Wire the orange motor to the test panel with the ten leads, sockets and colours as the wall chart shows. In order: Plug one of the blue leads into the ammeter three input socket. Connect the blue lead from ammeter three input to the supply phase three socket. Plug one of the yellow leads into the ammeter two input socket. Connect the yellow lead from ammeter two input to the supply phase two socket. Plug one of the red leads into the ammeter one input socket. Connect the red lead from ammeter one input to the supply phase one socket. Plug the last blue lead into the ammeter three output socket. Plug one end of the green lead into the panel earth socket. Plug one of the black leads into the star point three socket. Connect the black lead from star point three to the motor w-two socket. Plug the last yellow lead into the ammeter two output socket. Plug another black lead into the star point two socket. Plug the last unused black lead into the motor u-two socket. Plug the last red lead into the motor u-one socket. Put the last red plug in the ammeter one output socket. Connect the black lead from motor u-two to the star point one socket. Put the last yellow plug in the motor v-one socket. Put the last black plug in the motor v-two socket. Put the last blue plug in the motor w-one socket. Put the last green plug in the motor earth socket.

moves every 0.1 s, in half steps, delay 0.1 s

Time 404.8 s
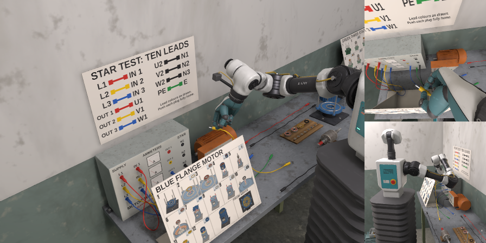C532 R514674509461572443476551582000t519535607i519555608m507545562r490543555l478542550e583664568

R462542496482534496500
R462542496482534496500
R460544496482534496500
R460542496482534496500
R460542494482534496500
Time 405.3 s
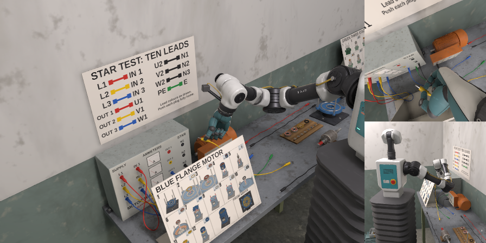C532 R503686509446565446502565576000t519535607i519555608m507545562r490543555l478542550e581675558

R463542492482534496500
R463542492482534498500
R463540492480534498500
R463540490480534498500
R464542488482534500500t500511494i502490494m500500501
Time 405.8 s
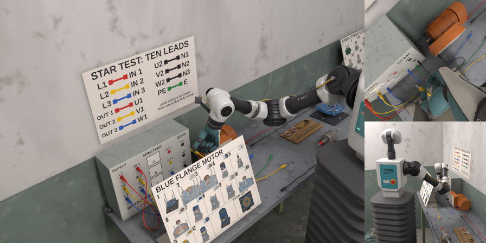C532 R492698508433558454525576559000t519535607i519555608m507545562r490543555l478542550e579684548

R464544488482534500500i502489493
R467542489484532501500t500514492i502487492
R470536488485528501500t500516491i502486490
R476530489487524503500t501518489i503484488
R482522490489520504500t501517490i503484489
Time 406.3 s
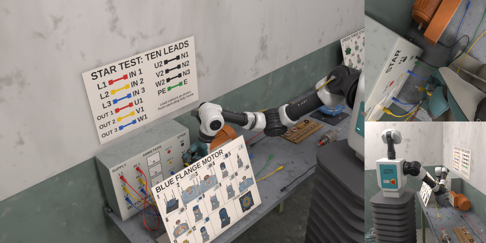C532 R481709506421552467540584537000t519536607i519555609m507545563r490543555l478542550e577689539

R489516494493514503500t501514491i503486490
R495506495496508501500t500510494i502490493m500500499
hold
R502498498
Rm500500501
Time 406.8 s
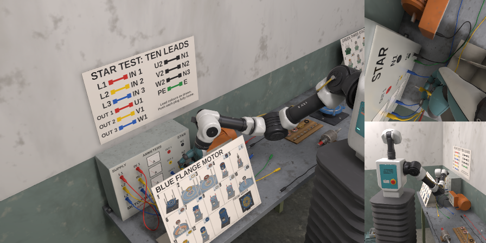C532 R478713505417549473542587527000t518536607i519555609m507545562r490543555l478542550e577691535

hold
hold
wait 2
R504496501
hold
hold
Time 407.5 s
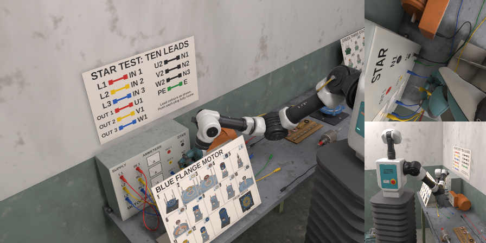C532 R478713505417549473542587527000t518536607i519555609m507545563r490543555l478542550e577690536

hold
R492502511500500502500
R481508523499498504500
R478510526499498504500
R481508523499500504500
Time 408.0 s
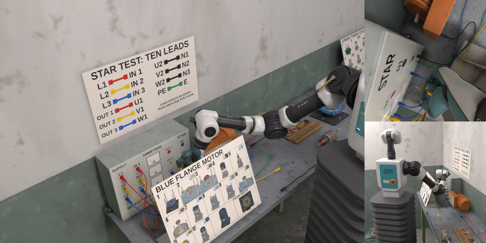C532 R475715508417547472540587527000t518536607i519555609m507545563r490543555l478542550e577690537

R485506515
R490504510500500502500
R494500507
R499498506502500502500
hold
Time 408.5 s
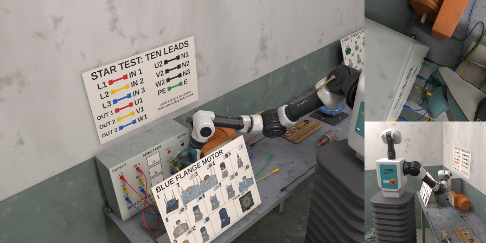C532 R472717512416546471539588527000t518536607i519555609m507545563r490543555l478542550e576688538

R502498498
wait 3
R502496500
R500496502
R499496504
R497496505
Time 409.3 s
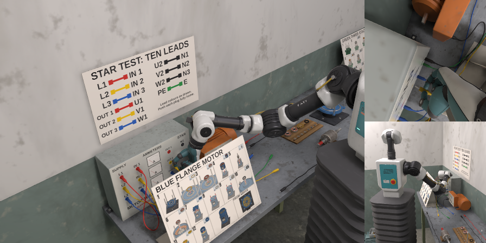C532 R471717513416546472539588527000t518536607i519555609m507545563r490543555l478542550e576688538

R496494507
R496494507
R499494506
R501494506
R503494507500498500500t501510495
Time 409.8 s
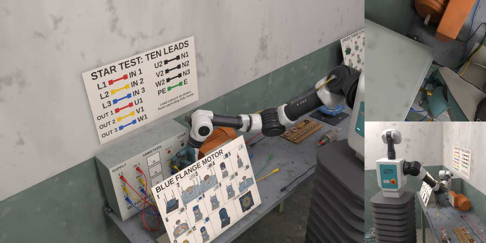C532 R470717514416546472539588527000t518536607i519555609m507545563r490543555l478542550e575687538

R503494507t502511494i502489493
R501496504500500502500t502513492i502487491
R502496502t503515491i503486490
Rt503517489i504484488
Rt503519488i504482487
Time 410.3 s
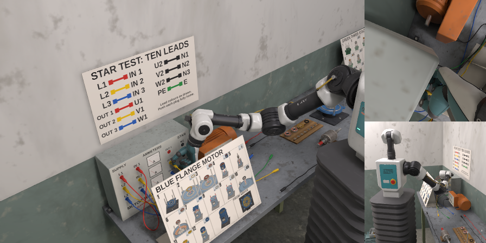C532 R470717515416545471538589527000t518536607i519555609m507545563r490543555l478542550e575687539

Rt503521486i504481485
hold
hold
R499496506
R496494511
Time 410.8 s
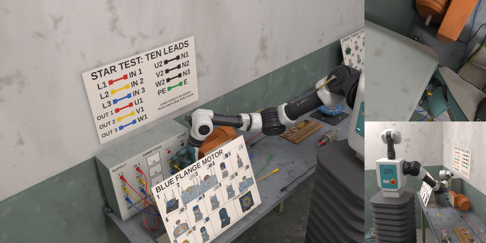C532 R470717515416545471538589527000t518536607i519555609m507545563r490543555l478542550e575687539

R493494515
R491494516
R490494518502500500500
R488494520
R488494518504500503500
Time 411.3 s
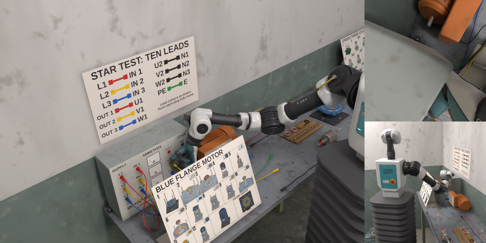C532 R469716517416545470538588527000t516537606i519555609m507545563r490543555l478542550e574686540

R491494516
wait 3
R494494511
R494494509
R494496509
R495496513
hold
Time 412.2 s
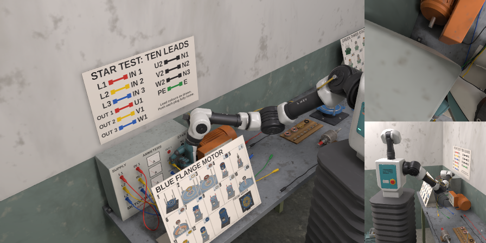C532 R468716518416545471537589528000t515537606i519555609m507545563r490543555l478542550e574686540

R495494515
R495492515
R493492515
R491492514
R491494514
hold
R492494517
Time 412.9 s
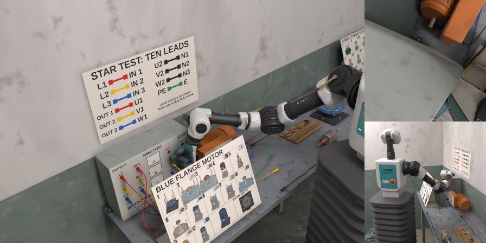C532 R468716518416545471538588528000t515537606i519555609m507545563r490543555l478542550e574685540

hold
hold
R500494502
R507496493
R508496491
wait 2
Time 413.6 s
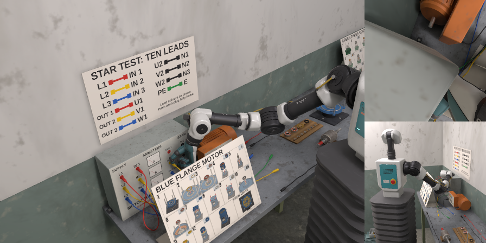C532 R468717518415545471537589528000t515537606i519555609m507545563r490543555l478542550e574686540

R502494502
R496494509
R493494513t504518488i504482486
Rt504519488i504481486
R496494507t504520487i504480485
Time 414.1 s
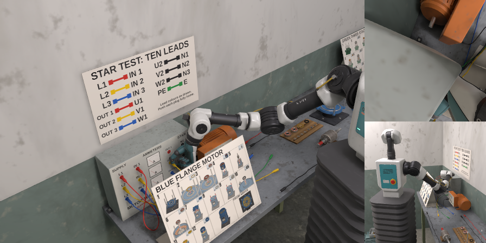C532 R468716518416545471537588528000t516537606i519555609m507545563r490543555l478542550e574686539

R500496502t503515491i503484489
R500496500t501505497i501494497
R502496498t500499500i500501500
R509492494t500497500i499503500
R519488488t500495501i499506500
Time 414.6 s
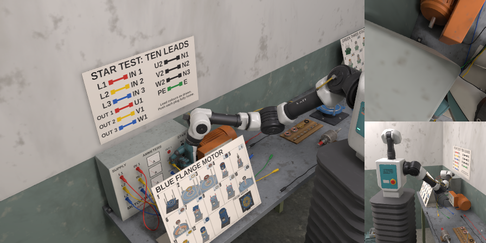C532 R468717518415545471537588528000t515536606i519555609m507545563r490543555l478542550e574686540

R531484478500498500500t501490500i498511498m500499505r500498504l500499504
R538482473t502494501m500498507r500499503l500499503
R539480469t502498500i500504499m500498507r500498507l501498506
R537482471t501501500m499500506r500499503l500499503
R530486473m499500504
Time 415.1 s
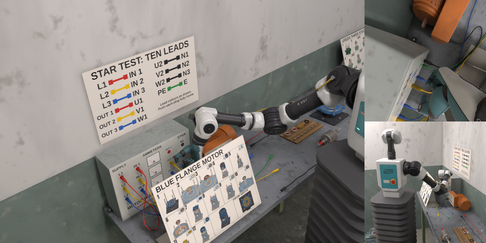C532 R475713513415545471537588528012t517528607i517567608m507543569r490542559l478540554e578688541

R522490480i500499500m500500503r500500502l500500502
R515492485m500500502
R510492490
R507494493r500500502l501500502
R505496497r500500502
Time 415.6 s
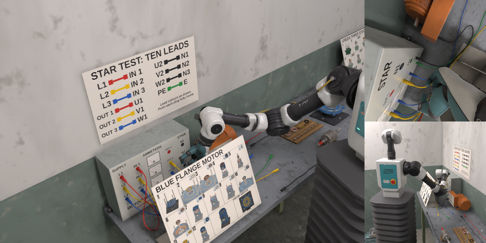C532 R480711508416545471537588528010t517529606i518565608m506543574r490541563l478539558e580690541

hold
Rr500499501
Rr500499501
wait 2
R506498499504492501500t500499500
R512500502506484499500
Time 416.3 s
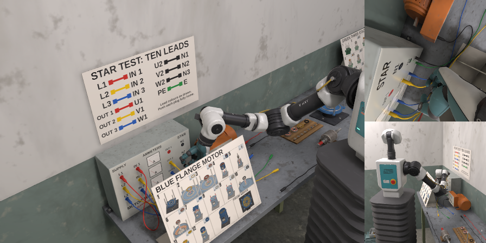C532 R480711508416545470537588529011t517529606i518565608m506543574r490540566l479539559e580690541

R520502504510474500500
R525502505512468500500
R528504504514464501500
R526504503514464501500
R526504501514464503500
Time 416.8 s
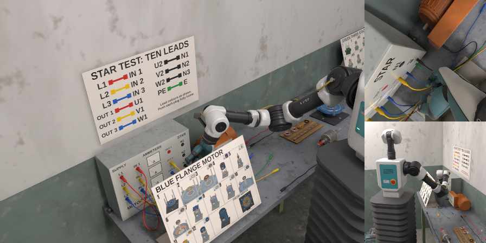C532 R486713509426549454527585546011t517528606i518565608m506543574r490540566l479539559e584689547

R526504501512464502500
R527506499512464502500
R527504499512464502500
R527504499512464502500
R527504499512462502500
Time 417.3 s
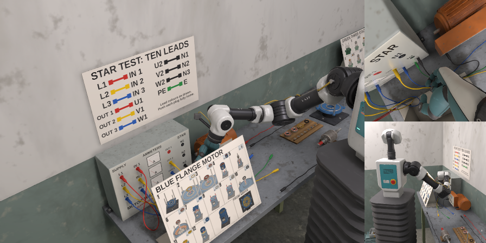C532 R493715509442553438508579561011t517528606i518565608m506543574r490540566l479539559e589687554

R527504499509464504500
R529504500509464504500
R529504500509464504500
R528506502511462504500
R530510504511464506500
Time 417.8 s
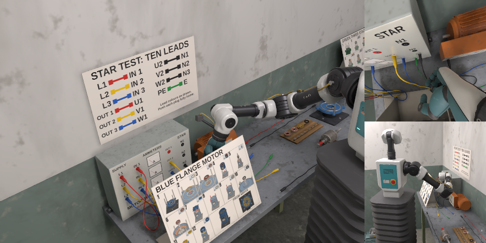C532 R501717509463558427484573567011t517528606i518565608m506543574r490540566l479539559e593683560

R528510502511466508500
R524508503509472506500
R518506502507478506500
R512502500504488503500
hold
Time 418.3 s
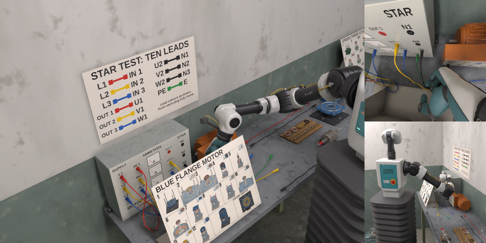C532 R507720510479563425463566565011t517528606i518565608m506543574r490540566l479539559e597679565

hold
R500498498500500500500
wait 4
R499498496
hold
hold
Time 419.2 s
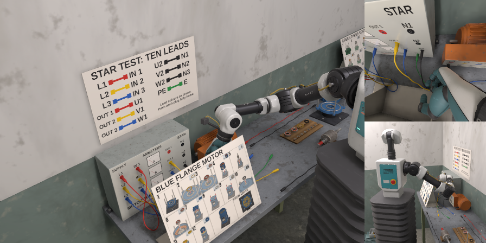C532 R507721510479562425463566565011t517528606i518565608m506543574r490540566l479539559e598679566

hold
B500502497
B501507487
B502514472
B503522458
B504528446
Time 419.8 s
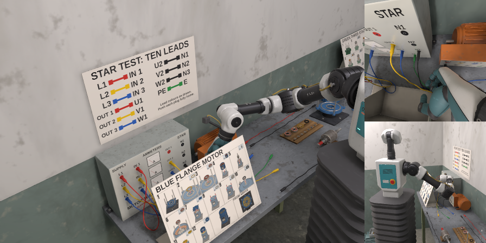C532 R510721513476562426465566566011t517528606i518565608m506543574r490540566l479539559e602680564

B505533436
B505536430
B506538427
B506537428
R498500502 B506536430
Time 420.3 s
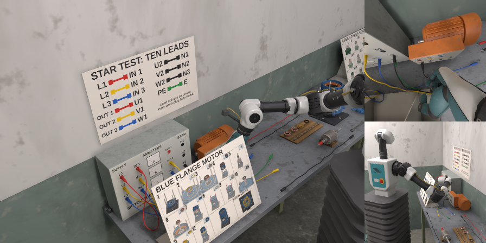C532 R527720523459562433482566573011t517528606i518565608m506543574r490540566l479539559e629680552

B505533436
B504528444
B503522457
B502515470
B501508485
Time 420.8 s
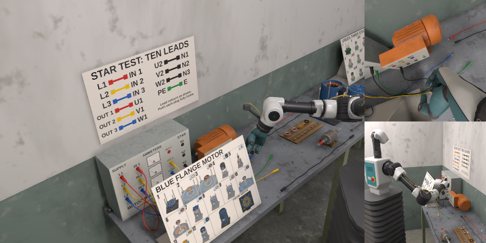C532 R545720531445562444498566575011t517528606i518565608m506543574r490540566l479539559e651679536

hold
hold
hold
hold
hold
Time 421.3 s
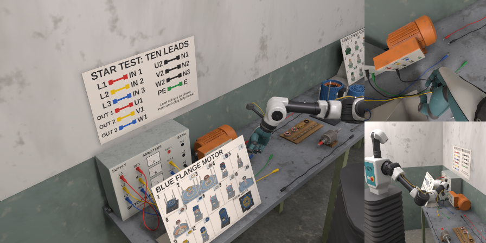C532 R547721532444562445501566575011t517528606i518565608m506543574r490540566l479539559e653679534

R506500493506496499500
R514506493510490500500
R523512488518484502500
R529516486524480501500
R532518482526476501500
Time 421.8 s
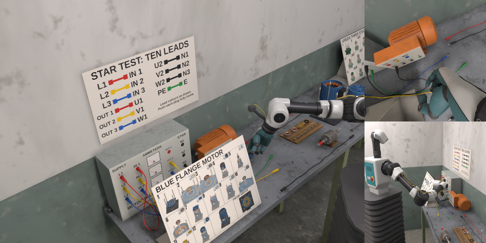C532 R550723530447566447495561579011t517528606i518565608m506543574r490540566l479539559e656678535

R533518480526474501500
R533518480524474501500
R535518481524474501500
R533518480524472501500
R533518480524472501500
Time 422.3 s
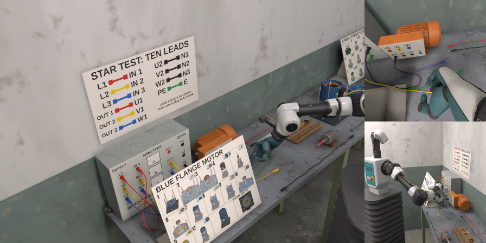C532 R559728526458577452476541588011t517528606i518565608m506543574r490540566l479539559e664673536

R533518480522472501500
R535518481522472501500
R535520481522470501500
R532518482520470500500
R532518482520470500500
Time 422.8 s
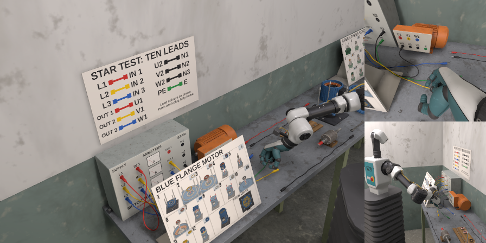C532 R568734522469586460453522585011t517528606i518565608m506543574r490540566l479539559e670666538

R533518480520470500500
R535518481518468500500
R534518483518468502500
R534516483518468502500
R534516483516468501500
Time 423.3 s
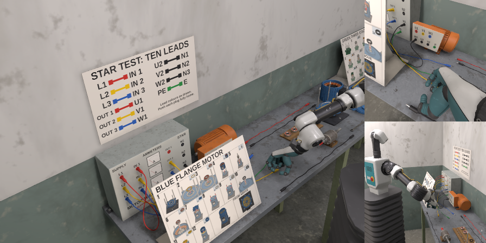C532 R578740518478592469430508571011t517528606i518565608m506543574r490540566l479539559e673659540

R532520484514470501500
R527522487510474500500
R516522491508484500500
R507518495504492499500
R501510496
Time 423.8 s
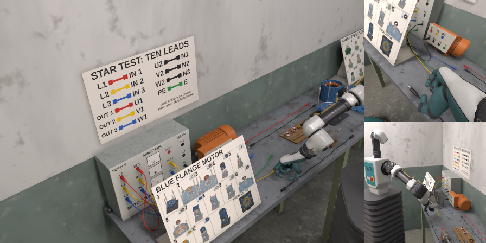C532 R585746515484596475415500553011t517528606i518565608m506543574r490540566l479539559e675656541

hold
hold
hold
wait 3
R496498499
hold
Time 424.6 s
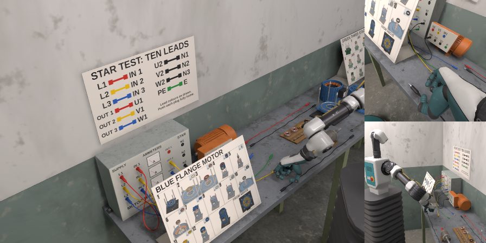C532 R586747515485596475415500552011t517528606i518565608m506543574r490540566l479539559e677658539

R498498500
hold
hold
hold
R492502488
R484508478
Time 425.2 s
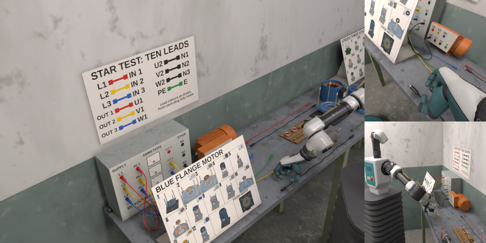C532 R586747515485596475415500552011t517528606i518565608m506543574r490540566l479539559e676658539

R481518472
R481526472
R488528481
R493526493
R498518498
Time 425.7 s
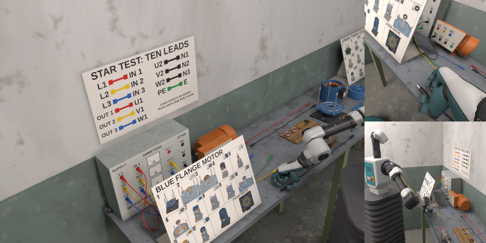C532 R582753510485596475415500552011t517528606i518565608m506543574r490540566l479539559e681675528

R498510498
hold
R498500500500502500500
Rt500505500i500495500
hold
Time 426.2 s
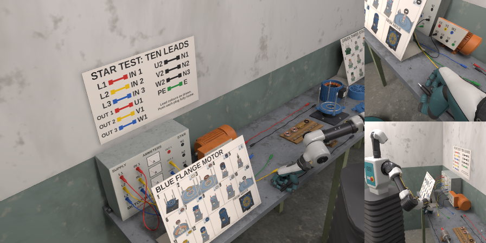C532 R582755509485596475415500552011t517528606i518565608m506543574r490540566l479539559e682678525

hold
Rt500501500i500499500
Rt501505498i501493497m500500499r500500499l500500499
Rt502512494i503486493m500500497r500500497l500500497
Rt502517490i504482489
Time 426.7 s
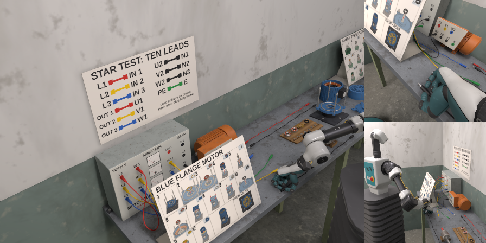C532 R582755510484596475415500553003t518533606i518560607m506543574r490540566l479539559e682678525

R498498498t502515492i503486492m500500497r500500497
Rt502511495i501489494m500500497r500500497l501501498
Rt501506498i501493497m500500497l501501498
Rm500500497r500500497l501501498
Rm500500497r500500497l500500498
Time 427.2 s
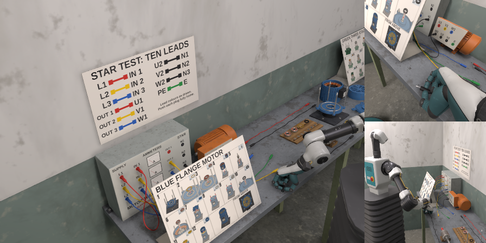C532 R582755509484596475415500553000t518537605i520556607m506543569r490540561l479540555e682678525

Rm500500497l500500498
Rm500500497r500501497l500500498
R498496498
R498490498m500501498l500501498
R498478500
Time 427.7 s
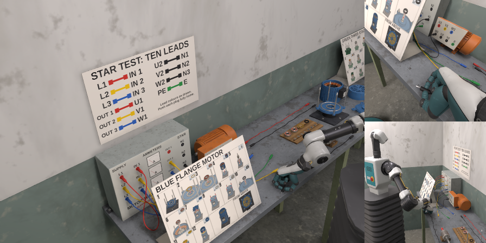C532 R582755509485596475415500553000t517536605i519556607m506544565r491541557l479541552e682678525

R496466499r499501499
R492454498499506496500
R488444498498512491500
R484432501496518489500m500501499r500502500
R481422502497524485500t502507496i502492495
